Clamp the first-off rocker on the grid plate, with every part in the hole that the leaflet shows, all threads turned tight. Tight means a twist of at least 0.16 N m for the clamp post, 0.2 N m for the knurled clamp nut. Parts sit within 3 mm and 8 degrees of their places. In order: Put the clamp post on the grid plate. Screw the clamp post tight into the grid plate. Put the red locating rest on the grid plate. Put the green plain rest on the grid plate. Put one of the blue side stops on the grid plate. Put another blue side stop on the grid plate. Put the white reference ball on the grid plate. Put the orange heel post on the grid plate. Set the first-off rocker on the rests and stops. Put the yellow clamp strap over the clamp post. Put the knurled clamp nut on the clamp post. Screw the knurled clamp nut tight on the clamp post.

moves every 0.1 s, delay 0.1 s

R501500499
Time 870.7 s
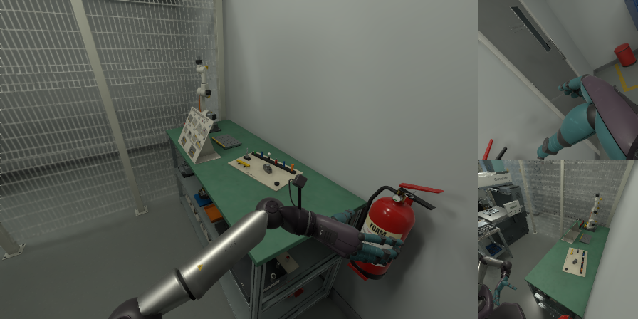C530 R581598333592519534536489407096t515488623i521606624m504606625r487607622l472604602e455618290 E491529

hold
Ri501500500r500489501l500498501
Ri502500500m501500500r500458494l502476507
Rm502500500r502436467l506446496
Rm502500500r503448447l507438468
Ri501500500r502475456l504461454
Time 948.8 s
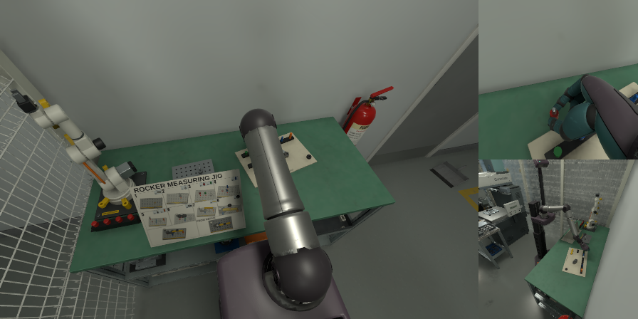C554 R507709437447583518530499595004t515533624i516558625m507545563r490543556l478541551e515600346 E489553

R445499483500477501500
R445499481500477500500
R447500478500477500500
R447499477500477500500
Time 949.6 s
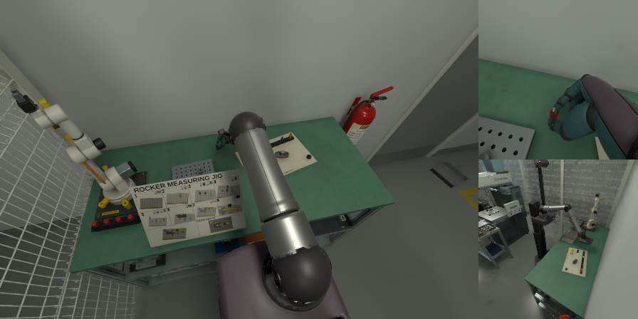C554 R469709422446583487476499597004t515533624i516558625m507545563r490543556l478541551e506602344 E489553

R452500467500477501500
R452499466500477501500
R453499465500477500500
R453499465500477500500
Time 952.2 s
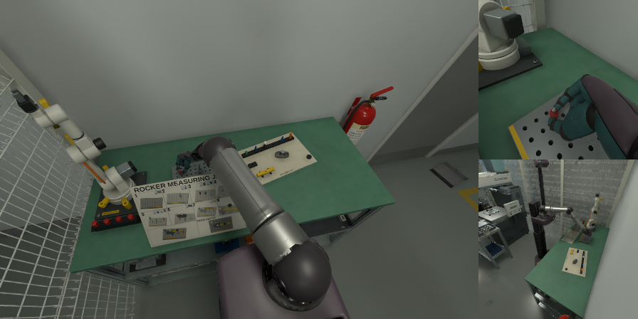C554 R427721390464583458423499564004t515533624i516558625m507545563r490543556l478541551e489618337 E489553

R503507498
R502506498
hold
hold
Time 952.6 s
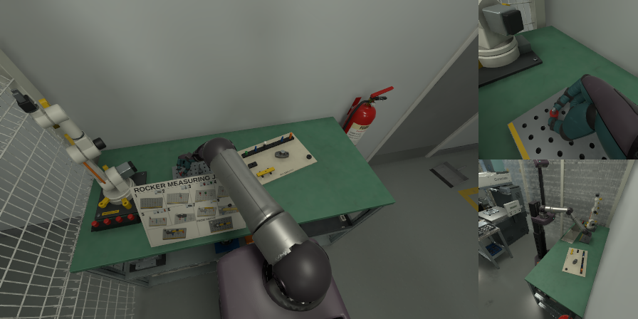C554 R427723390464583458423499564004t515533624i516558625m507545563r490543556l478541551e489620337 E489553

hold
R502504499
R502507499t501510497i501492497
R502507499t500503499i500497499
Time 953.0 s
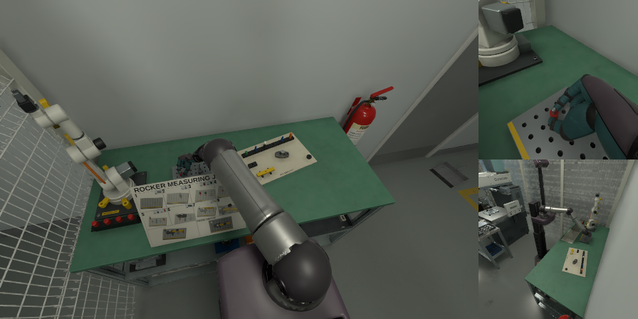C554 R427725390464583458423499564004t515533624i516558625m507545563r490543556l478541551e489621338 E489553

Rt500499500i500501500
Rt500496500i500503500
Rt500495500i500505500
Rt500494500i499507500m500499505r500498504l500500503
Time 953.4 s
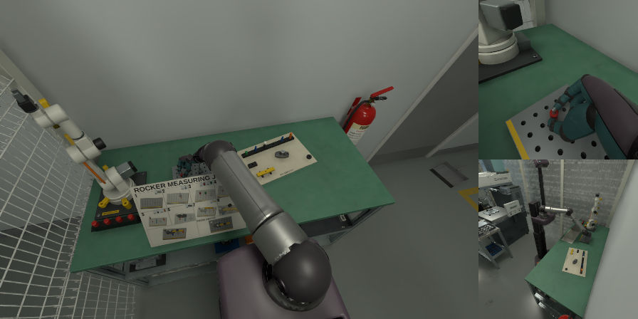C554 R427726390464583458423499564009t515529624i516562625m507545562r490543556l478541551e489622338 E489553

Rt500497500m500499504r500499503l500499503
Rm499499508r500498507l501498506
Rm499500505r500500504l500499504
Rr500500504l500500503
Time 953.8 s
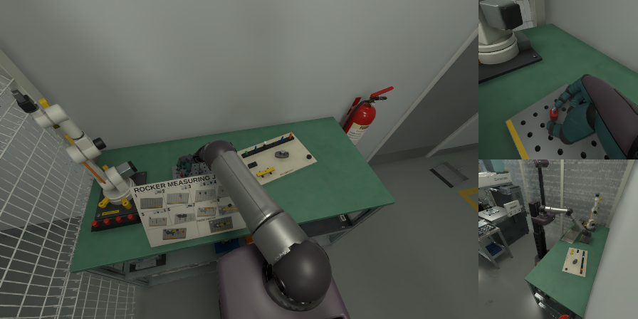C554 R427726390464583458423499564014t515526624i515568625m506543570r490541562l479540556e489622338 E489553

Rm500500502r500500502l500500502
Rm500500503r500500502
hold
Rm500500502r500499501l501500501
Rm500500502r500499501
hold
R501497499r500500501l500499501
R501488499
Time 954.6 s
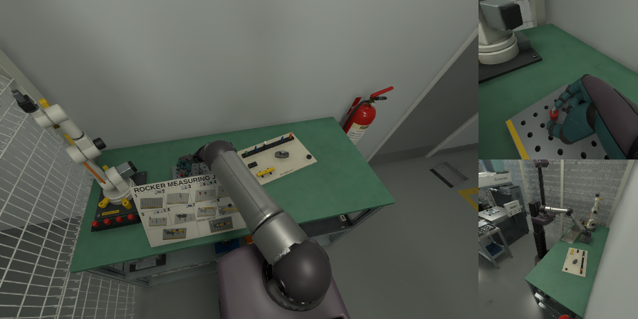C554 R427726390464583458423499564014t515526624i515568625m506543574r490540566l479539559e489622338 E489553

R502476499t500496500i500503500
R506461501501504499500
R513453503501509499500i500503500
R526457507502515498500
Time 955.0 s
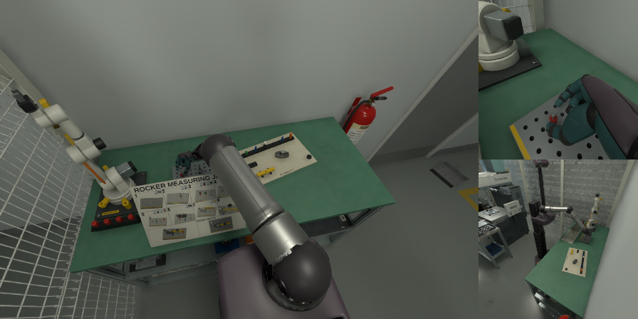C554 R429715391462584460426499568019t515523624i515571625m506543575r490540566l479539560e489610336 E489553

R539469510502519498500
R549481513502521497500
R552488515502522497500
R553493515502522496500
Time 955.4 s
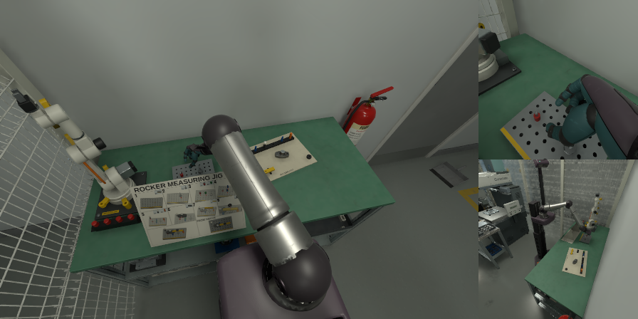C554 R443706396456586472445499583020t515522624i515571625m506543575r490540566l479539560e494594336 E489553

R553495515502522496500
R553497515501522496500
R553498516501522496500
R553499516501522496500
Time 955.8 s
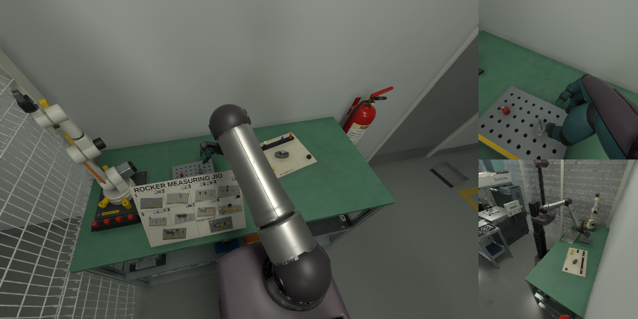C554 R461705402455588486469500595020t515522624i515571625m506543575r490540566l479539560e498588336 E489553

R553499516501522496500e502495499
R552499516501522496500
R551499515500522496500
R552500515500522496500
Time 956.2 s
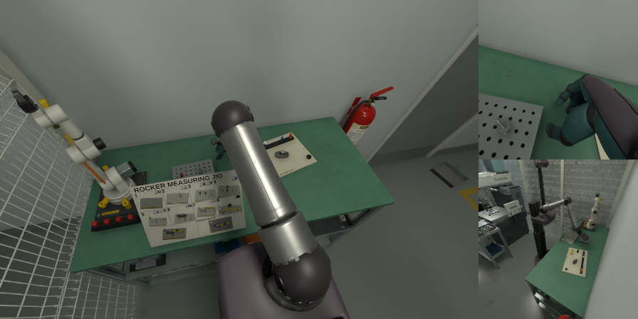C554 R479705409457590498495500600020t515522624i515571625m506543575r490540566l479539560e499586336 E489553

R552499516500522496500
R552499516500522496500e498503500
R551500517499523496500e498505501
R551502517499523496500e499508503
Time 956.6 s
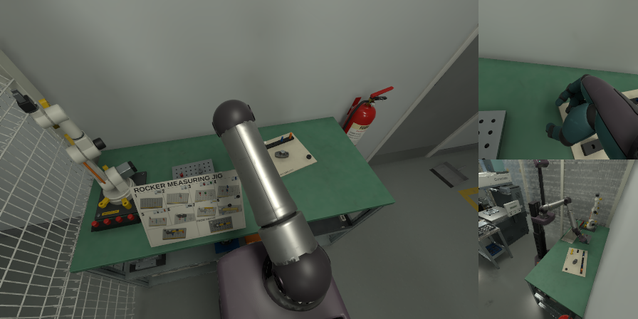C554 R497705415462592509522500598020t515522624i515571625m506543575r490540566l479539560e500586336 E489553

R550506518499522496500e502512506
R546515519499518496500e505521511
R540523520499514497500e508528514
R525527516e505531513
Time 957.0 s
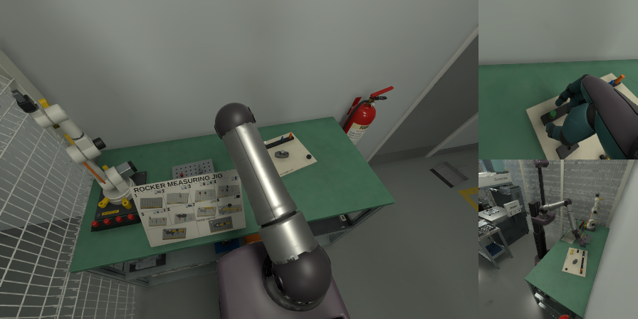C554 R513710423469594515544500590020t515522624i515571625m506543575r490540566l479539560e502592339 E489553

R511524510
R503515504500501500500
hold
hold
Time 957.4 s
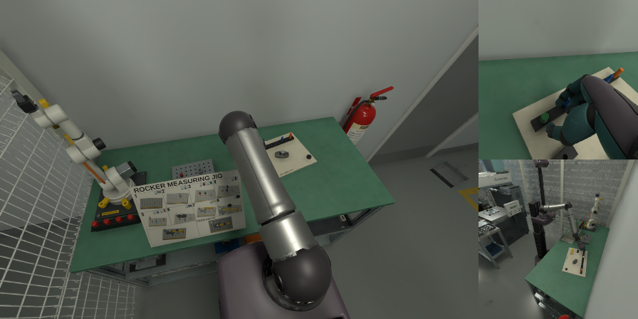C554 R516717425469594516547500589020t515522624i515571625m506543575r490540566l479539560e502599342 E489553

hold
hold
R498506501t500501500i500498500
R496513502t501506499i501494499m500500498r500500499l500501499
R494518503501501500500t500501500i500499500m500501500r500499500
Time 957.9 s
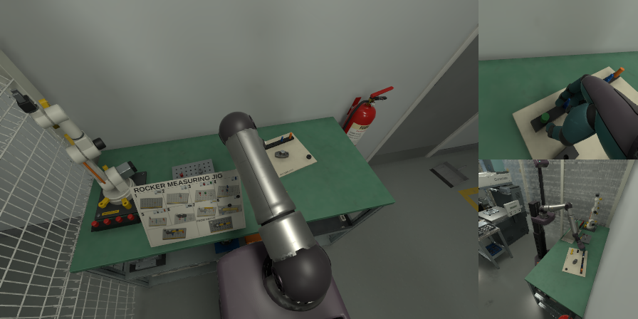C554 R515719426469594516547500588017t515524624i515569625m506543574r490540566l479539560e502601342 E489553

R494519503t500505499i500495499m500500499r500500499
R495516502t499502501i499498501m500500501r500500501l500500501
R496512501500500500500t500502501
Rt500501501i500497501
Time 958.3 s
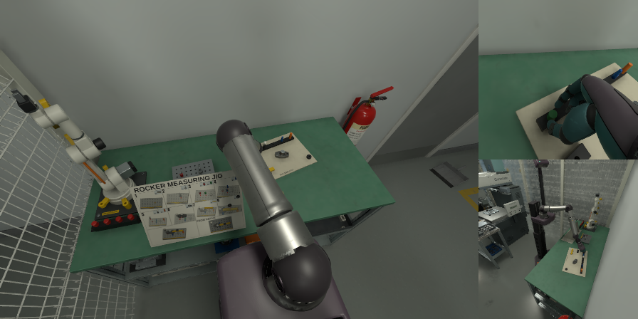C554 R513725427470594517547500588012t515527624i515566626m506543574r490540566l478539560e499607342 E489553

Rt500504500i500494500
Rt500505500i501493500
Ri501493500
Rt500504500
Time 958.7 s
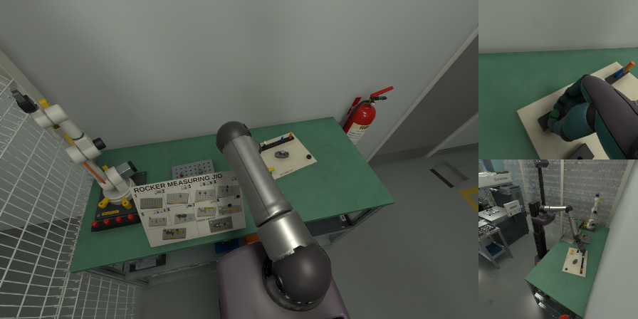C554 R513725427470594516547500588005t515531624i516560626m506543574r490540566l478539560e499608342 E489553

Rt500501500i500496499
Rt501506498i501492497m500500499r500500498l501500499
Rt501511496i502488495m500500497r500500497l501500497
Rt501514495i502488495
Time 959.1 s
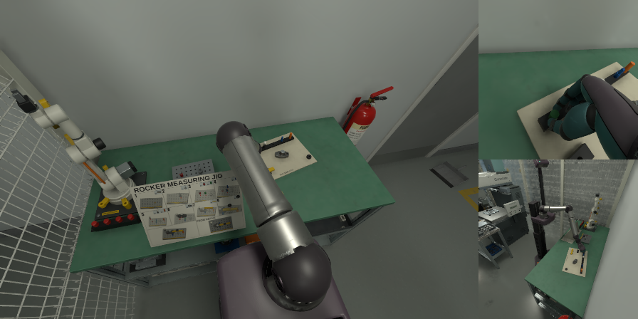C554 R513725427470594516547500588004t515531624i516557625m506543573r490540565l479539559e499608342 E489553

Ri502488496m500500497r500500497l501500497
R501494499m500500497r500500497l501500497
R501489499t502513497m500500497r500500497
R501480499t502512497i502487495m500500497r500500497l500500498
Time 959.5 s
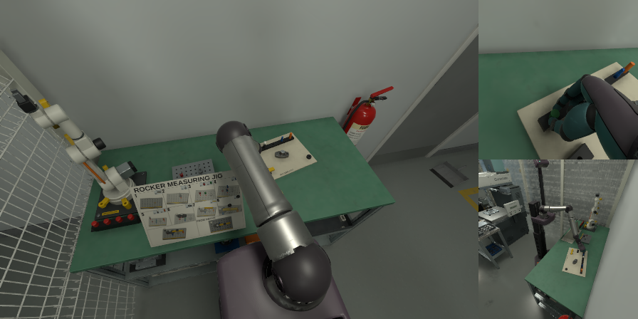C554 R513724427470594517547500588003t515533624i516558626m506544569r490540561l479539555e500606342 E489553

R500473499500499500500m500500497r500500497l500500498
R497460500502495503500
R493454499502490505500m500500497r500501497l500501498e526457498
R481457499503485508500e532461499
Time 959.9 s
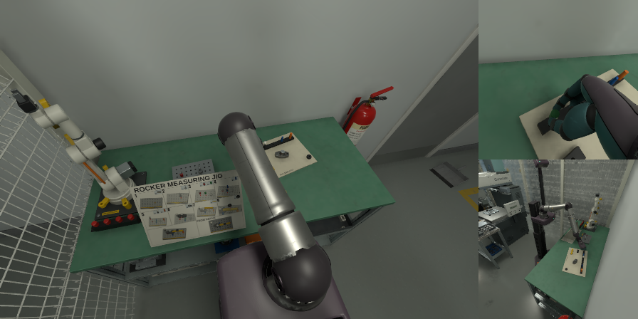C554 R512712427467593516543499590003t515532624i516558625m506544566r491540558l479540553e504595341 E489553

R468468499503481509500m500500497e532472501
R458480499503480509500m500501498r499501499l500501499e530486504
R453488500503480509500e527496506
R451494499502480508500e522505508
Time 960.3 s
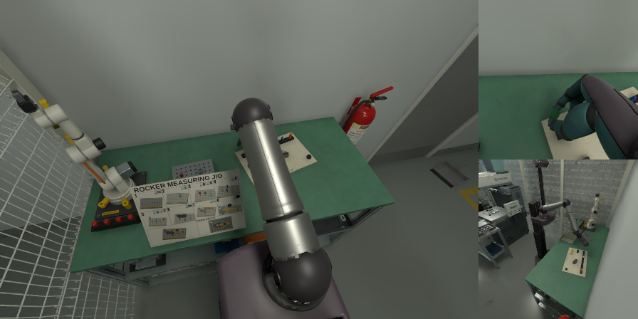C554 R498703427455588510521499598004t515532624i516558625m507545564r490541557l478541551e513588342 E489553

R451497498501479508500m500501499r500502499l500501499e518510508
R451499495500479506500e511512507
R451500492500480505500
R451499488500480503500
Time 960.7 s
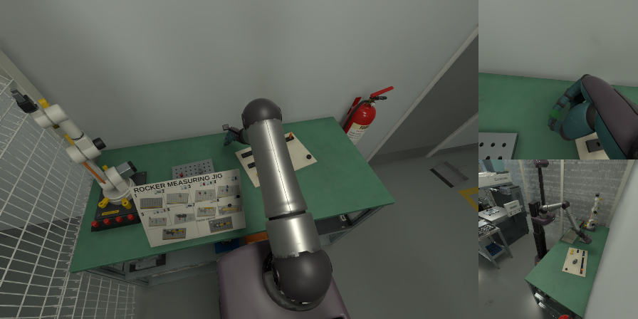C554 R480703425447585499497499600004t515532624i516558625m507546563r490543556l478542551e517591344 E489553

R452500483500480501500
R453499479500480499500
R455499475501480497500
R458499470501480496500
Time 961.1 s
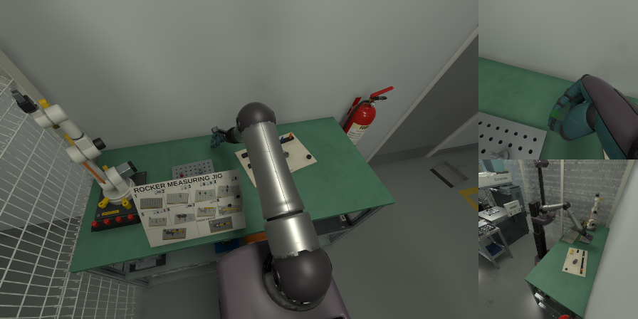C554 R463703418449585486473499596004t515532624i516558625m507546563r490543556l478542551e512593343 E489553

R460499467502480495500
R462500464503480494500
R463503463504479492500
R465509463505479492500
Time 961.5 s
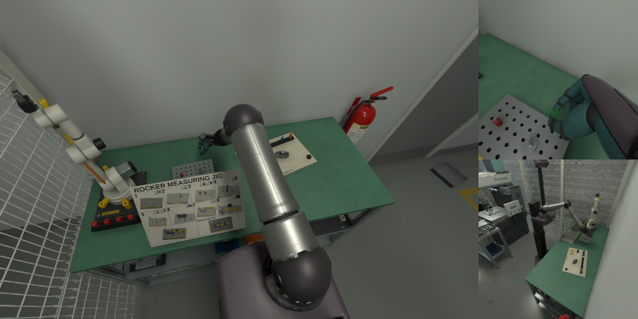C554 R450703406460589478450499587004t515532624i516558625m507546563r490543556l478542551e503592340 E489553

R467517465506480492500
R473529470505484493500
R479537476504487495500
R487537485503492497500
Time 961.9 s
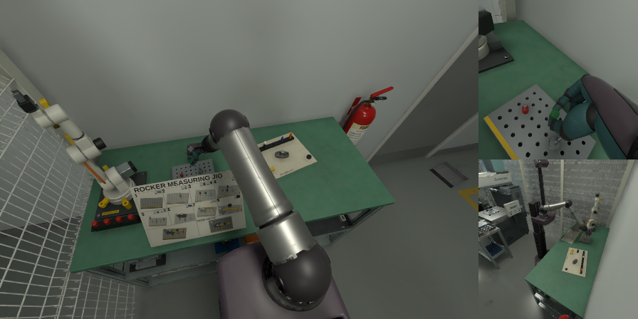C554 R440712396473593476433500574004t515532624i516558625m507546563r490543556l478542551e496597338 E489553

R494529492
R499516497
hold
hold
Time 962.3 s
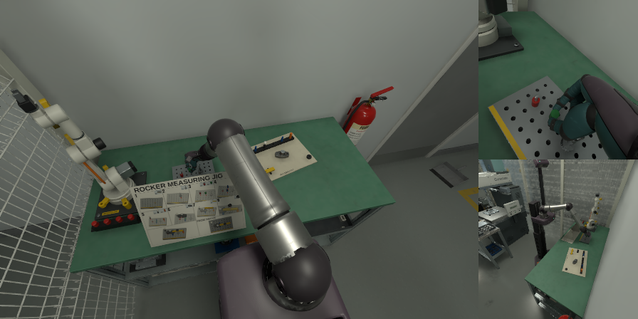C554 R439720393475594477430499572004t515532624i516558625m507546563r490543556l478542551e495603339 E489553

hold
R502502498
R502505497
R502507497
R502506498t503513496i502488496
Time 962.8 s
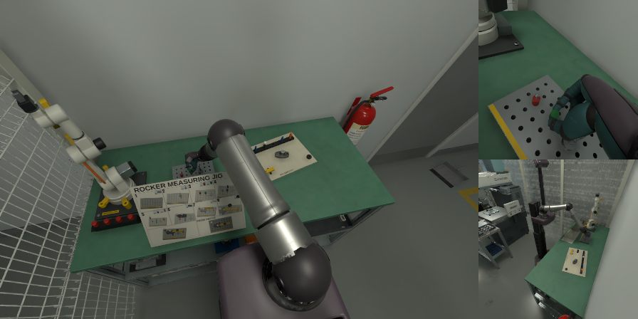C554 R439722393475594477431499572004t515532624i516558625m507546563r490543556l478542551e495604339 E489553

hold
hold
R501500499
hold
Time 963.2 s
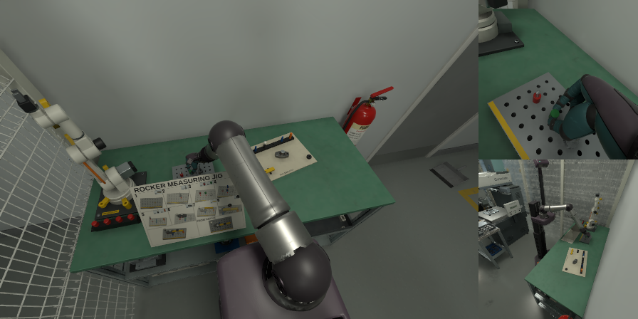C554 R439723393475594477431499572004t516532624i516558626m507546563r490543556l478542551e495605339 E489553

hold
R501503499
R502507499t501510497i502490497
R502507499t500503499i500497499
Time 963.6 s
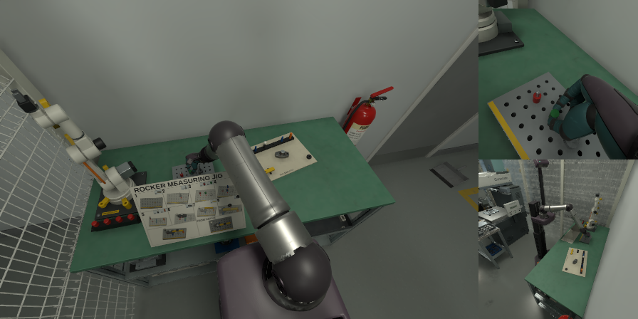C554 R439724393475594477431499572004t516532624i516558626m507546563r490543556l478542551e495606340 E489553

Rt500499500i500501500
Rt500497500i499503500
Rt500495500i499505500
Rt500493500i499509499m500498504r500498504l500498503
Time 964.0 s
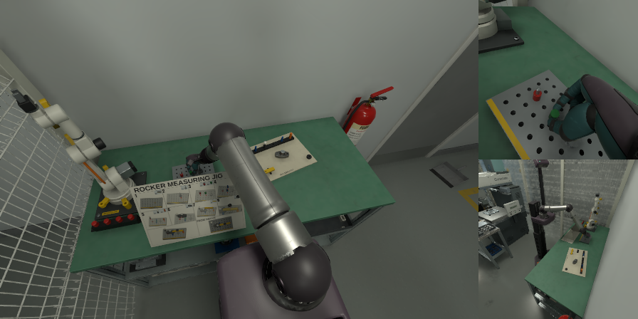C554 R439725393475594477431499572008t516530624i516560626m507546563r490543556l478542551e495607340 E489553

Rt500496500i500507499m500497505r500499504l500499503
Rt500499500i500504500m500499505r500498507l501498506
Rm500500503r500500504l501499503
Rm500500502r500500504
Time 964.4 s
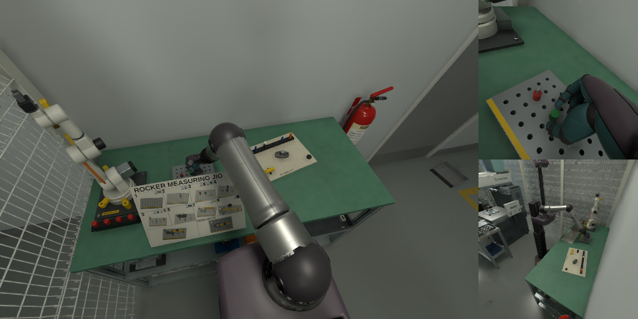C554 R439725393475594477431499572015t516526624i515568625m507543568r490541561l478540555e495607340 E489553

Ri500499500m500500502r500500502l500500502
R501498499m500500502r500500502
Rt499500500m500500502r500500502
Rm500500502l500500502
Rm500500502r500499501
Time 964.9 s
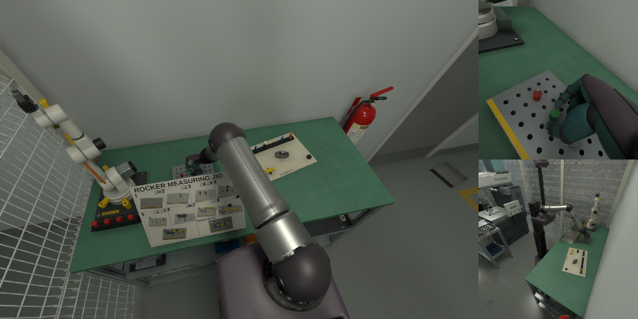C554 R439725393475594477431499572014t515526624i515568625m507543571r490541565l478540559e495607340 E489553

Rm500500502r500499501
R501497499m499500502l501499501
R501488499m499500502
R503476499500501500500t500497500i500503500e502480497
R508461500499504501500e508466496
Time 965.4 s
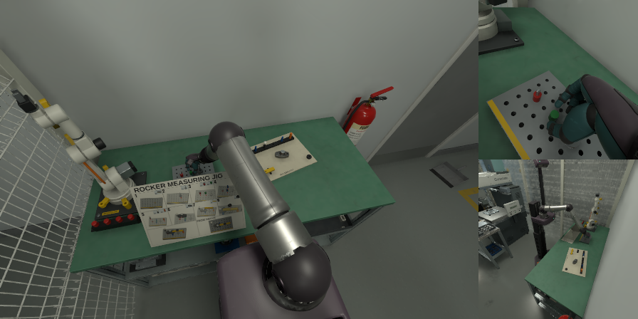C554 R439722393475594477431499572015t515526624i515568626m506543573r490540566l479539560e495604339 E489553

R517453501498507502500i500502500
R532459504497513504500
R546471506496517505500
R554484507496521506500
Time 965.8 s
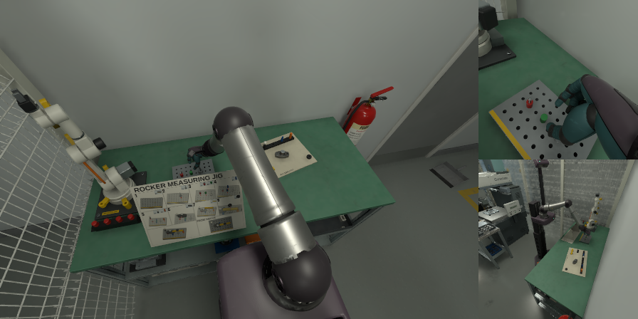C554 R448708395468592478441499581018t515523624i515570626m506543574r490540566l479539560e503590339 E489553

R556491507496521506500
R556495506496522506500
R555497506497522506500
R554498506498522506500
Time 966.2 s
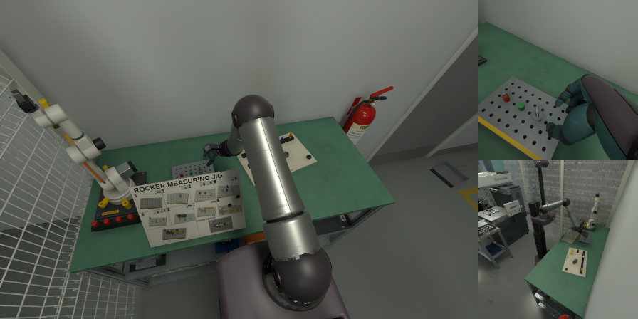C554 R466706398457589484464500593018t515523624i515570626m506543574r490540566l479539560e514584340 E489553

R555499506499522505500
R555500507499522505500e512496501
R554500508499522504500
R553500509500522504500
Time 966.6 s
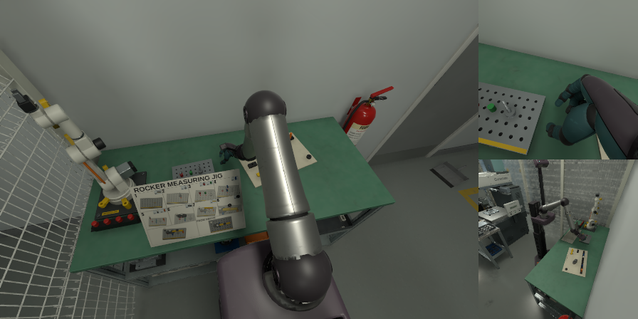C554 R484706401448586495490500600018t515523624i515570626m506543574r490540566l479539560e519583341 E489553

R552500510500522503500
R552500512500522502500
R551499513500522501500
R550499515500522500500
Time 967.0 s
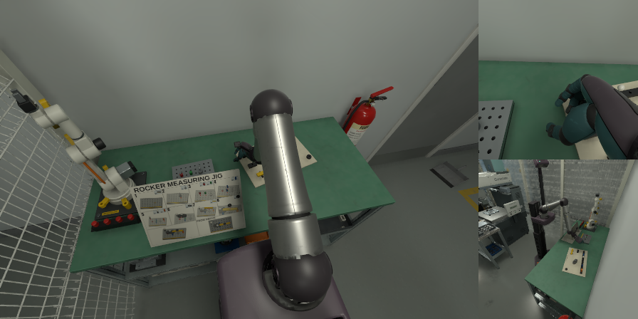C554 R502706406446584509517500599018t515523624i515570626m506543574r490540566l479539560e523582342 E489553

R550499516500522499500e499503501
R549500518500522498500e496504501
R548500519499522498500e495506502
R546499521499522497500e492507502
